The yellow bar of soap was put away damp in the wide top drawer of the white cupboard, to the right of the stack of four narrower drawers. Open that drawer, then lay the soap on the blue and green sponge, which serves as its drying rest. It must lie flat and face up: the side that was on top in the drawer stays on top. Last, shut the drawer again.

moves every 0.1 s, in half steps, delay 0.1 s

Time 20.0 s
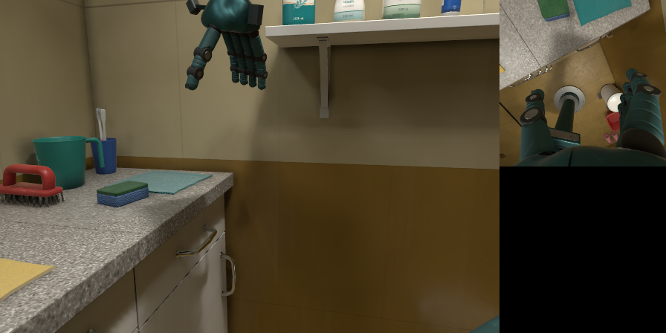C512 R487498423487598517563495577126t500424645i535574647m512574647r488574647l465574647

hold
R499506503503494501500t500503500i500496500m500496500r500496500l500496500
R498516505509486500500t500507500i500493500m500493500r500493500l500493500
R498530510516474501500t500510500i500490500m500490500r500490500l500490500
R498540513522464502500t500510500i500490500m500490500r500490500l500490500
R497548515525458505500t500509499i500490499m500490499r500490499l500490499
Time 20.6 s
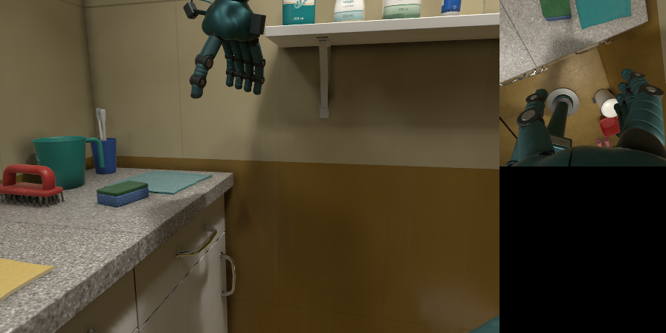C512 R486503425483596524551488585112t500433645i535563647m512563647r488563647l465563647

R498552517527456504500t500508499i500489499m500489499r500489499l500489499
R498552517530454505500t500507500i500489500m500489500r500489500l500489500
R500552518531452504500t500506499i500489500m500489500r500489500l500489500
R499552516531452504500t500507499i500489500m500489500r500489500l500489500
R502552517529454503500t500508499i500488500m500488500r500488500l500489500
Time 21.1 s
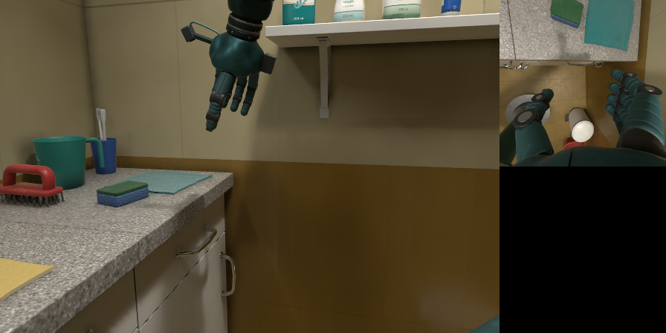C512 R486515430468588536516467593086t500442645i535547647m512547647r488547647l465547647

R502550517529454503500t500509500i500488500m500488500r500488500l500488500
R504548516529452503500t500510500i500488500m500488500r500488500l500488500
R503546514530452505500t500511500i500489500m500489500r500489500l500488500
R504548516530452505500t500512500i500495500m500495500r500495500l500495500
R506552520530454505500t500511500i500496500m500496500r500496500l500495500
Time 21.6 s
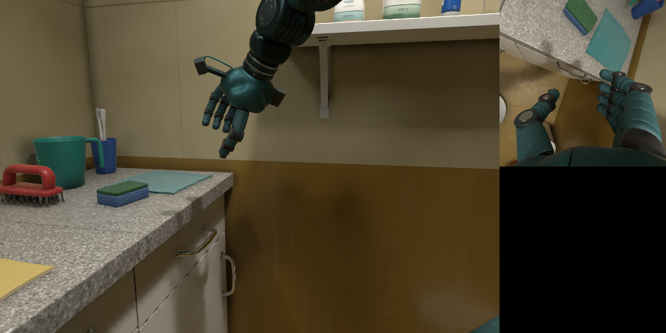C512 R486526434451577541482446582059t500454645i535531647m512531647r488531647l465531647

R509564522529454503500t500510500l500498500
R514584527529454503500t500511500i500498500m500498500r500498500
R522608534529452503500t500503500i500498500m500498500r500498500l500498500
R530620536529452503500t500512498i500494499m500494499r500494499l500494499
R538618534529452503500t500502500i500499500m500499500r500499500l500499500
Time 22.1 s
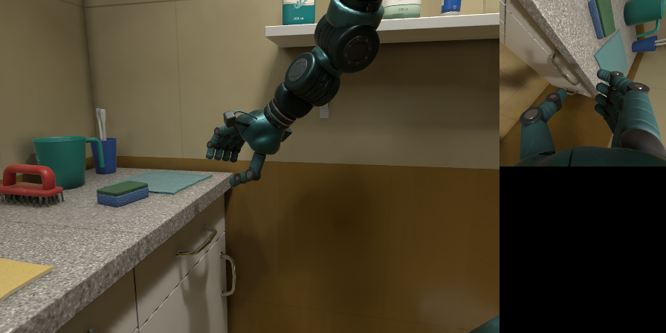C512 R490548440434567535457429555046t500464645i535528646m512528646r488528646l465528646

R536610531530452505500t500505500l500501500
R528602528530452505500
R505598527525458505500
R481598528519468501500i500501500m500501500r500501500
R463588524512480501500
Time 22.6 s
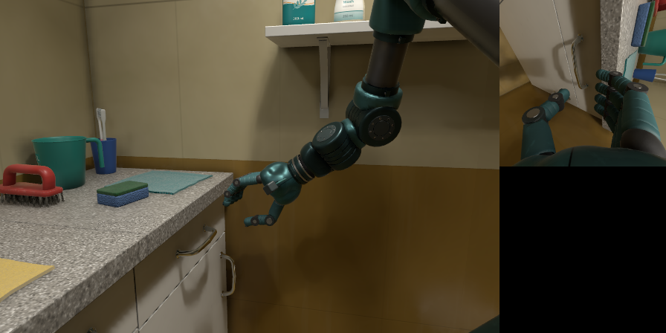C512 R493573447422559522445419520041t500469644i535528647m512528647r488528647l465529646

R456564519507490501500
R464538512504496500500
R475520509503498501500
hold
hold
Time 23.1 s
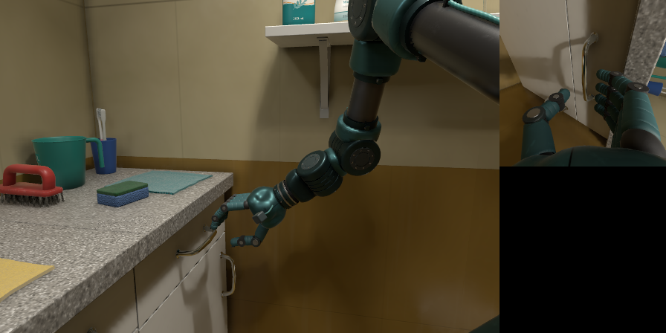C512 R486582450421557521445418514041t500469644i535529647m512529647r488529647l465529646

R500500500
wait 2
R486508503t500502500i500498500m500498500r500498500l500498500
R470518507t500505500i500495500m500495500r500495500l500495500
R458528511500498500500t500505500
R456530512t500505500i500495500m500495500r500495500l500495500
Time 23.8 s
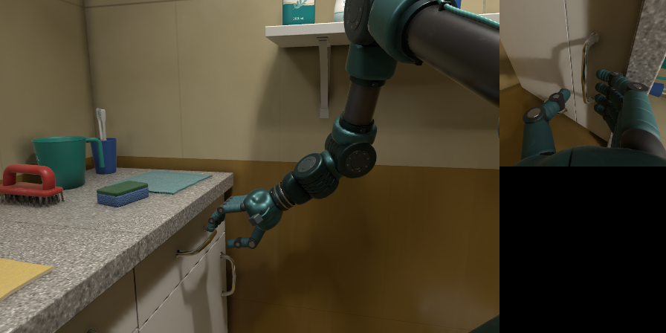C512 R482584451421557521445418514037t500471644i535526647m512526647r488526647l465526646

R456528512t500505500i500495500m500495500r500495500l500495500
R463522511t500505500i500495500m500495500r500495500l500495500
R472518508t500505500i500495500m500495500r500495500l500495500
R480512506t500505500i500495500m500495500r500495500l500495500
R488510502t500505500i500495500m500495500r500495500l500495500
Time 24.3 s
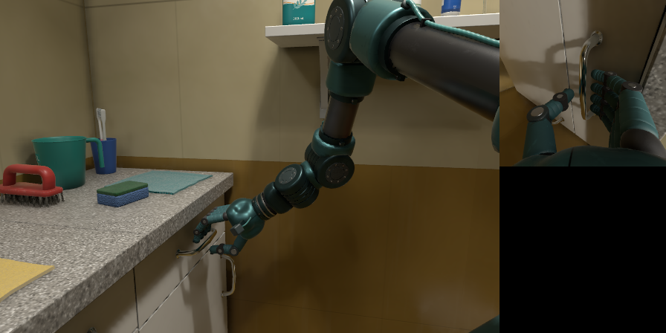C512 R474590454420557520445418514024t500477644i535519647m512519647r488519647l465519646

R492506502t500505500i500495500m500495500r500495500l500495500
R498502501t500505500i500495500m500495500r500495500l500495500
R504500500t500505500i500495500m500495500r500495500l500495500
R510500497t500505500i500496500m500496500r500496500l500496500
R513500495t500505500i500497500m500497500r500497500l500497500
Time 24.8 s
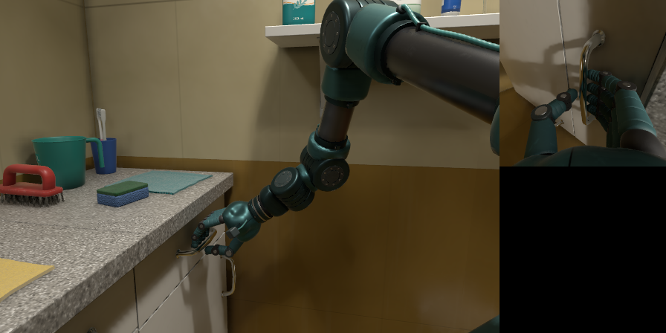C512 R473591454420557520445418514011t500483644i535512647m512512647r488512647l465512646

R520500494t500503499i500499500m500499500r500499500l500499500
R530500493t500506497i500497498m500498499r500498499l500497498
R549500490t500510495i500494497m500495498r500495498l500494497
R570500483
R594498477
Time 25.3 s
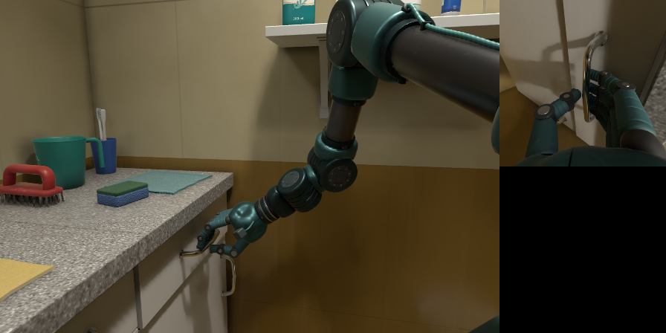C512 R479591452420557520445418514003t500490642i535513647m512511647r488511647l465513647

R609500474
R617500472t500506498
R621500472i500494499
R625500470l500494499
R626498470m500496499r500496499
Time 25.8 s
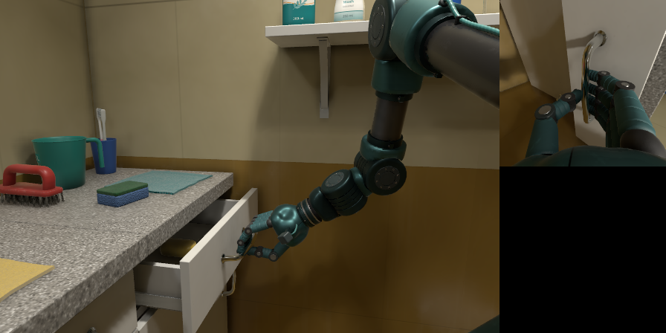C512 R504591446420557520445418514000t500491642i535511647m512510646r488510646l465512646

R626500470t500505498i500495498
R626500470r500497499l500495498
R625500470t500504499i500496498m500497499l500496498
R618500471t500503499m500498499r500498499
R607500475t500502500i500497499l500497499
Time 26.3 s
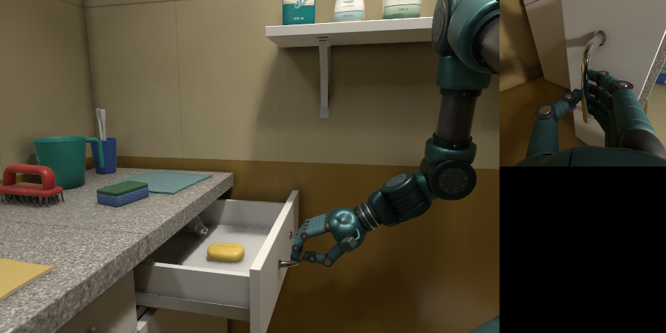C512 R533591439420557520445418514000t500491642i535511647m512509646r488509646l465511647

R591500479i500498499m500499499
R569500484t500502499r500499500l500498499
R548500488t500502499m500499500l500497499
R526500493l500498499
Rt500501500
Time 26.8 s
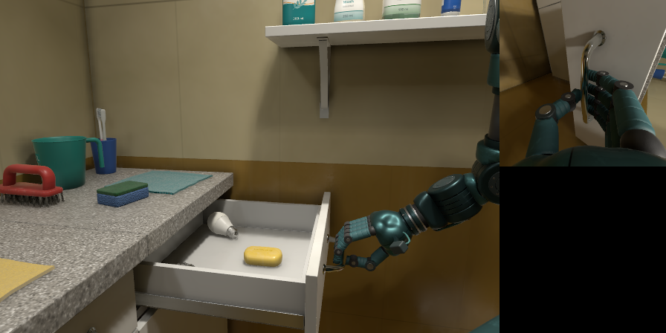C512 R550591434420557520445418514001t500490643i535510647m512509646r488509646l465511647

R503500501i500498500l500498500
hold
Ri500499500
Rt500501500l500499500
R500498500t500500499i500500499m500499500r500499500l500500499
Rt500499500i500501500m500501500r500501500l500501500
R500496500
R502494499t500499500i500502500m500502500r500502500l500502500
R506494499t500498500i500502500m500502500r500502500
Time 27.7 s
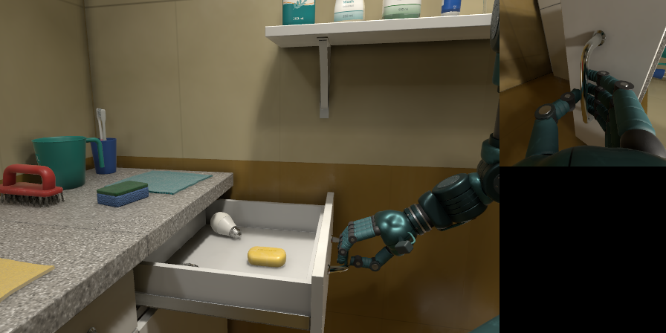C512 R551591434420557520444418514002t500489643i535511647m512510646r488509646l465511647

R516488496t500495500i500505500m500506500r500506500l500505500
R528478494501500497500t500489500i500508500m500509500r500510500l500508500
R539456488501500493500t500484500i500510499m500511499r500511499l500510499
R543430487500500487500t500483500i500512499m500513500r500513500l500512499
R523408488500502478500t500486500i500512499m500513500r500513500l500512499
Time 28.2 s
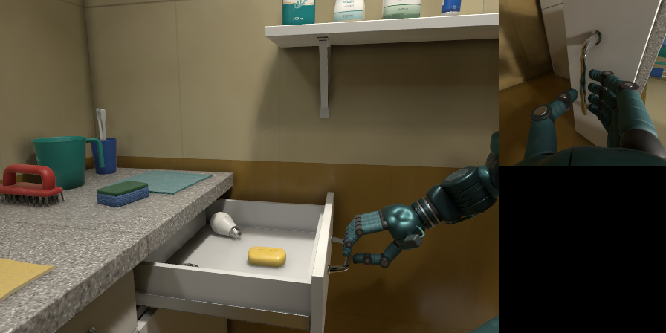C512 R557585433422559520442419514023t500478644i535520647m512520646r488520646l465520647

R491396491499502469500t500487500i500512500m500513500r500513500l500512500
R455396497501502463500t500488500i500512500m500512500r500512500l500512500
R421408501503504458500t500487500i500512500m500512500r500512500l500512500
R400428503502504456500t500487500i500512500m500512500r500512500l500512500
R393456502501504454500t500486500i500512500m500512500r500512500l500512500
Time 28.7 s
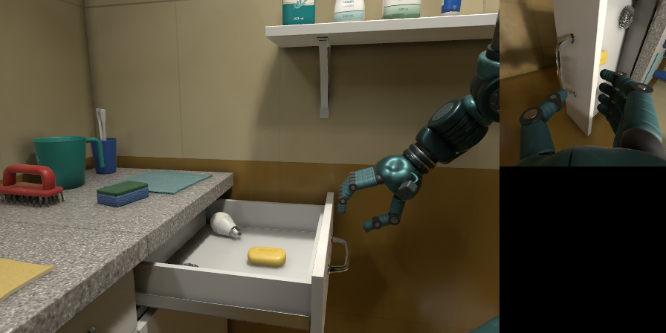C512 R549562432442578523423439515058t500461644i535538646m512538646r488538646l465538646

R395474503501504454500t500486500i500512500m500512500r500512500l500512500
R395488506502504456500t500486500i500512500m500512500r500512500l500512500
R392496505502504456500t500486500i500512500m500512500r500512500l500512500
R393508507502504456500t500486500i500512500m500512500r500512500l500512500
R395520508503504453500t500488500i500509500m500509500r500509500l500509500
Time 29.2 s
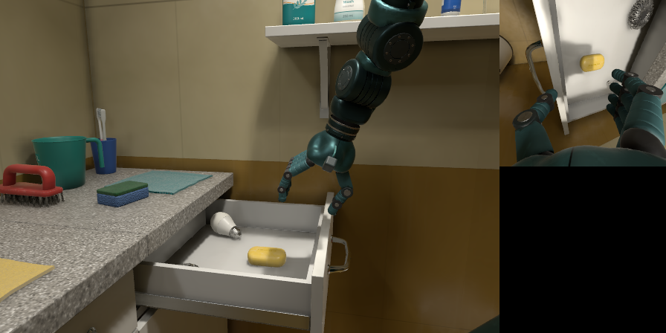C512 R525558433475594525406470517093t500444644i535555647m512556647r488556647l465555647

R405536514502504456500
R425554517502502470500t500495500
R453564518502502483500t500498500
R477556517503500492500
R490540512
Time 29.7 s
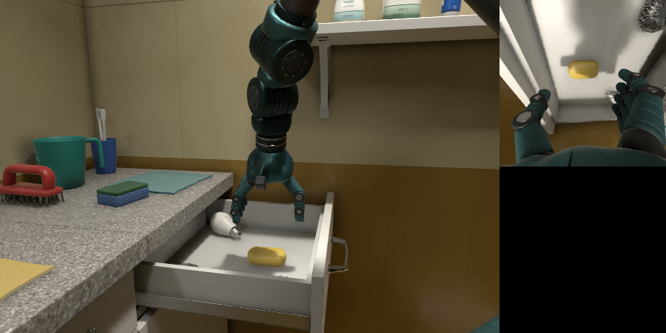C512 R507569436500597526402495520109t500435645i535562647m512562647r488563647l465562647

hold
R500508500500500500500
R500500500
hold
hold
hold
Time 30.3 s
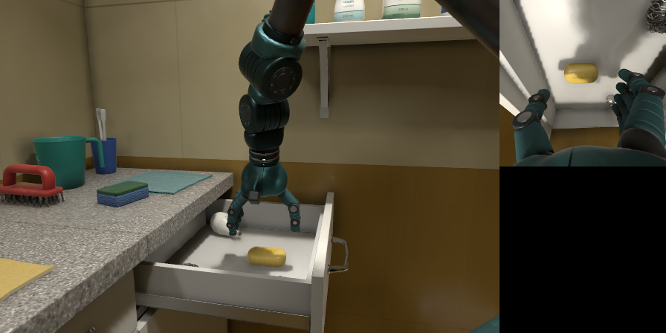C512 R506572437501596526402496519109t500435645i535562647m512562647r488563647l465562647

R504528507t500503500i500497500m500498500r500498500l500498500
R505556513t500504500i500499500m500499500r500499500l500499500
R504582520t500510502i500497501m500497501r500497501l500497501
R500584522t500502500i500499500m500498500r500498500l500498500
R501576520t500504501i500497500
R501556515t500508501i500496500m500497500r500497500l500496500
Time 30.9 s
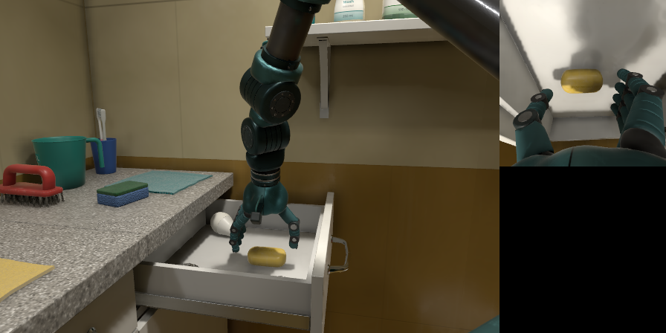C512 R507587441501597526402496519101t500440645i535560647m512560647r488560647l465560647

R500530509t500497500i500501500m500501500r500501500l500501500
Rt500497499i500502500m500501500r500501500l500501500
Ri500502500
hold
hold
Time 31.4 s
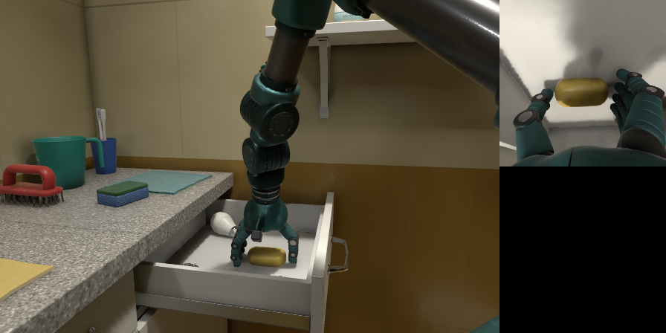C512 R507593443501596526402496519103t500439645i535559647m512560647r488560647l465559647

Rt500503500i500497500m500498500r500498500l500498500
Rt500507500i500494500m500494500r500494500l500494500
Rt500510500i500490500m500491500r500491500l500491500
Rt500510500i500488500m500489500r500489500l500489500
Rt500508500i500488500m500489500r500489500l500489500
Rt500506500i500488500m500489500r500489500l500489500
Rt500499500i500499500m500500499r500500499l500500499
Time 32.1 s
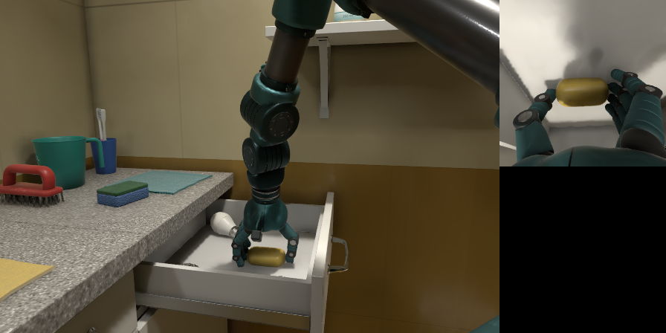C512 R507593443501596526402496519083t500447645i535548646m512548647r488548647l465546647

Rt500511501i500498501m500497500r500497500l500498500
Rt500524499i500496500m500493500r500493500l500495500
Rt500529498i500494500m500490500r500490500l500492500
R500490500t500529496i500487499m500483499r500483499l500488499
R500468500499498498500t500528495i500487499m500479498r500479498l500490499
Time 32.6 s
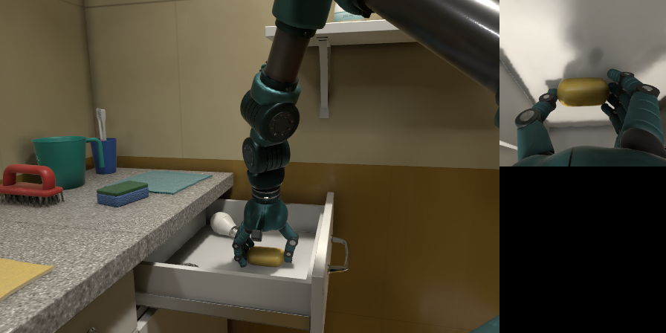C512 R507593443501597526402496519078t500453645i535544646m512549647r488550647l465539647

R494438501500494500500i500488499m500478498r500478498l500492499
R482412500500490500500t500527495i500492499m500476498r500476498l500494499
R469398501500482500500
R454394499500470500500t500525496i500499500m500477498r500477498l500499500
R442396501500460500500t500523496m500478498r500478498l500501500
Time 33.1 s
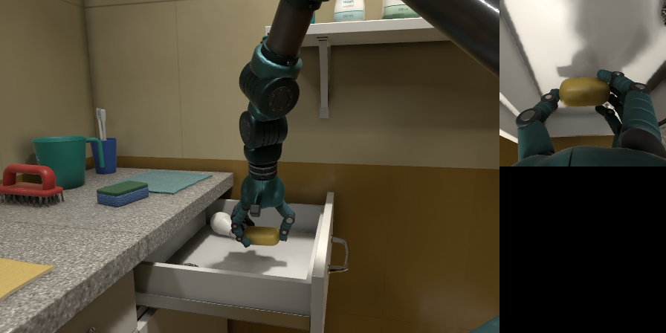C512 R503575443499597526401496511076t500454645i535529645m512549647r488549647l465530645

R430398501500456500500t500521497i500502501l500502501
R421404501500456500500t500520497m500479498r500479498
R415408502500458500500m500480499r500480499
R408418501500458500500t500520498i500501500m500481499r500481499l500501500
R399428501500458500500t500520498i500501500m500482499r500482499
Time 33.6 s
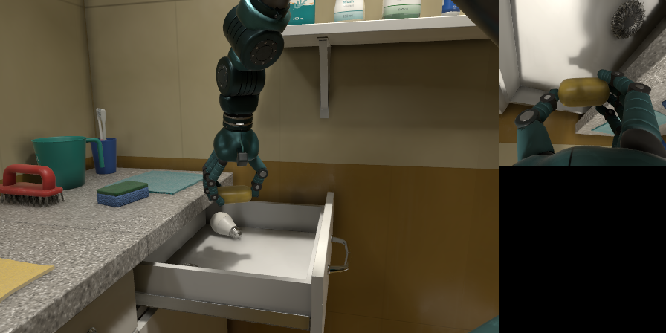C512 R485552443490597524403496475076t500453645i535530646m512548646r488548646l465532646

R398444500500458500500
R403458501500458500500
R411472502500458500500
R412480501500458500500
R408484501501458502500
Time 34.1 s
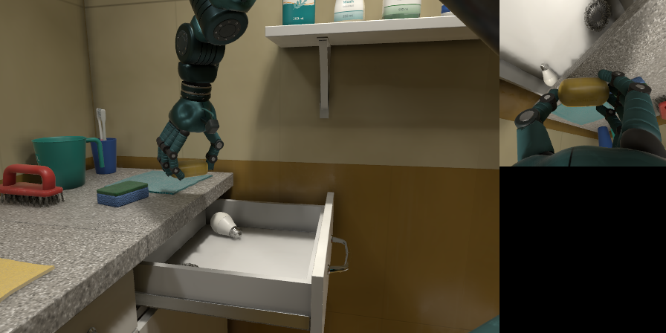C512 R464541443484597520416497446077t500453645i535531646m512548646r488548646l465532646

R403486501501458502500
R402490502501458502500
R399494501500458500500
R408498501498462501500
R423500500498470501500
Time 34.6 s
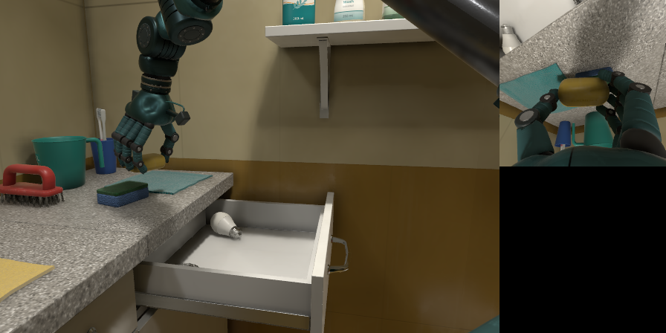C512 R438538443477597512442497418077t500453645i535531646m512548646r488548646l465532646

R449500502501480502500
R471500502501488502500
R489500501
hold
hold
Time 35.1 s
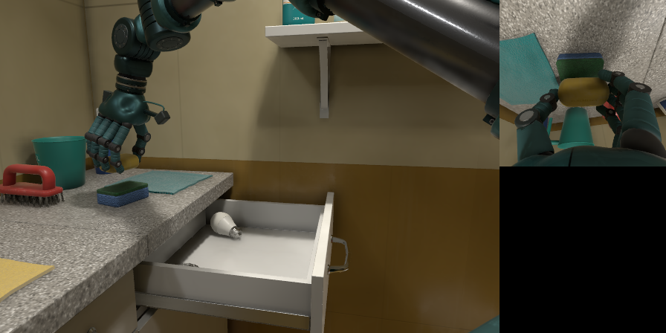C512 R429538443476597509454496411077t500453645i535531646m512548646r488548646l465532646

R500498500
hold
R500504500
R501526502500496500500
R500548504500492500500
R500554504500490500500
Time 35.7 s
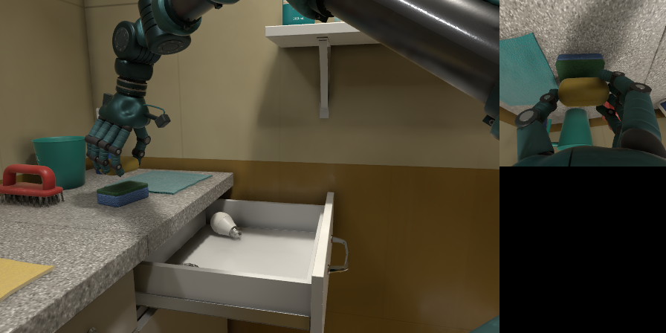C512 R429543444475597508456496410077t500453645i535531646m512548646r488548646l465532646

R502542504500492500500
R503524501
hold
R500502500t500523497i500499500l500497500
hold
hold
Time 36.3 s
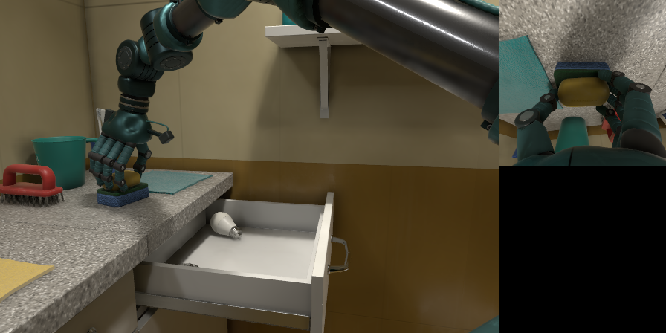C512 R429548444475597507459496409076t500453645i535531646m512548646r488548646l465531646

Rt500519499i500503501m500486500r500486500l500502501
Rt500499505i500514503m500502504r500502504l500514503
Rt500478502i500537502m500520502r500519502l500537502
Rt500474500i500540499m500525499r500524499l500540499
Rt500473497i500533496m500521497r500521497
R500494500t500483497i500514497
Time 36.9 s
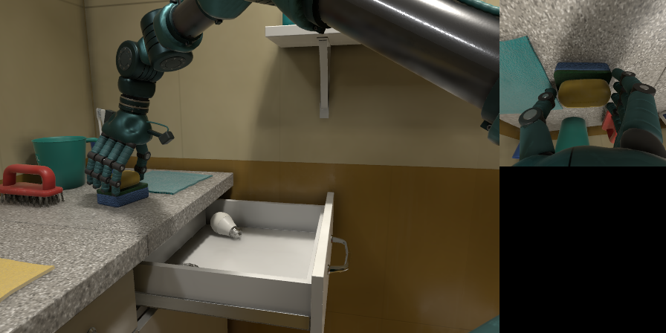C512 R429548444475597507459496409113t500436647i535566649m512568648r488567648l465566649

R508478498t500490497r500504499
R522460495499502503500t500496498m500501500
R552446491496510505500i500499500
R580448489492516506500
R611470487488524511500
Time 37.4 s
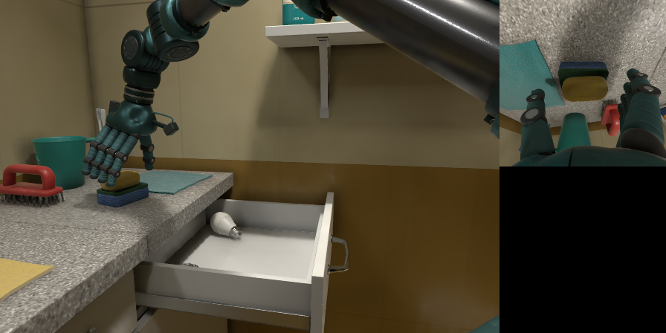C512 R435541443473596507455494411126t500425645i535574647m512575647r488574647l465573647

R629498484485528515500
R640518483483530516500
R639522481485530515500
R640524483485532515500
R640524483483532516500
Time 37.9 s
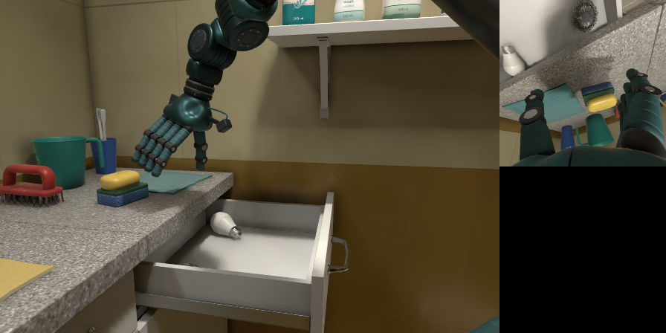C512 R466541439463593504438478425126t500424644i535574646m512574647r488574647l465573647

R640526483483530516500
R640526483485530515500
R640524483485530515500
R638524484482530514500
R640524483482530514500
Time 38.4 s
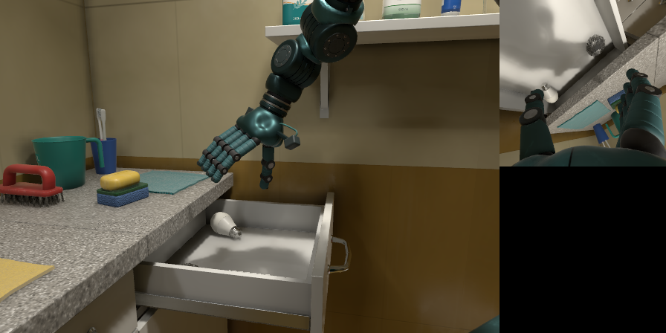C512 R500547435452588504425461447126t500424644i535574646m512574647r488574647l465573647

R640526483483532516500
R640528483485532515500
R638532484483532516500
R636538483482534517500
R633546486481538519500
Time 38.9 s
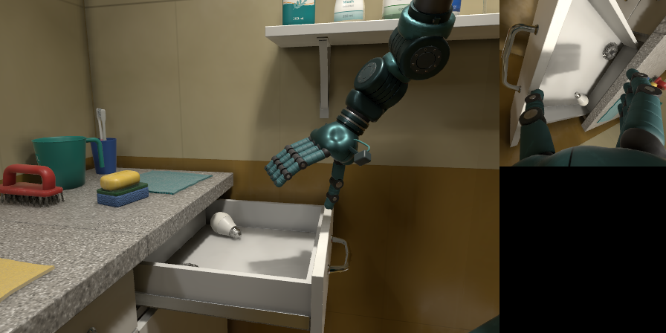C512 R533554430442581506420445474126t500424644i535574646m512574647r488574647l465573647

R625558488481542519500
R615570491481540519500
R596590497483532516500
R578608502488524511500
R545616508492516506500
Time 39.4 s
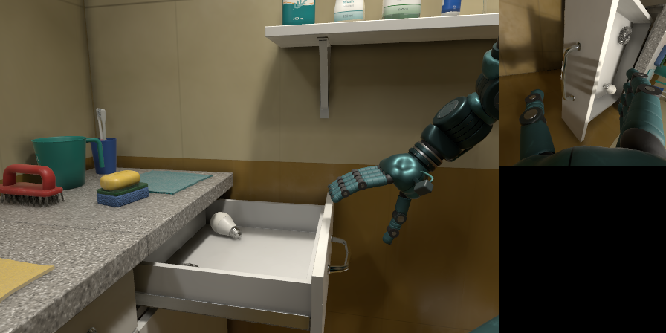C512 R560570428433573514427432507126t500424644i535574646m512574647r488574647l465573647

R518616513494514506500
R498596513496510505500
R490572512497508504500
R492538506
hold
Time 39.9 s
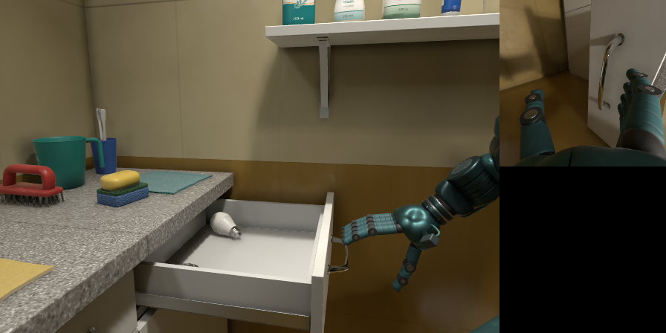C512 R563593431431570517432429517126t500424644i535574646m512574647r488574647l465573647

hold
hold
R488498502
R474500507
R466500509
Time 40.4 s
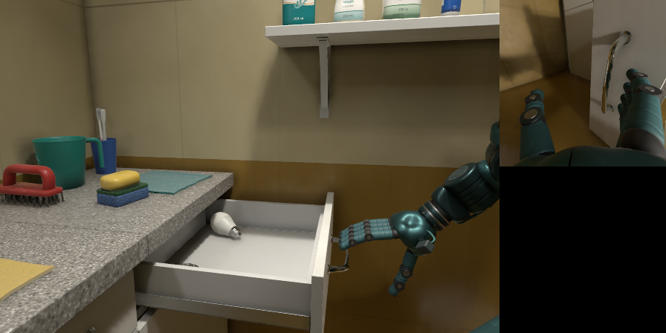C512 R561594432431570517432429517126t500424644i535574646m512574647r488574647l465573647

R464500510
R454500511
R439500514
R418500521
R402500525499500498500m500501499
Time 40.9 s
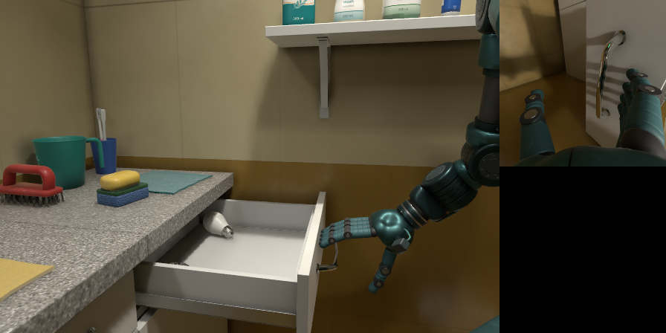C512 R549594435431570517432429517126t500424644i535574646m512573647r488573647l465573647

R388500527
R382500529m500502499
R379500528l500501500
R378500530m500501500r500502499
R380500529
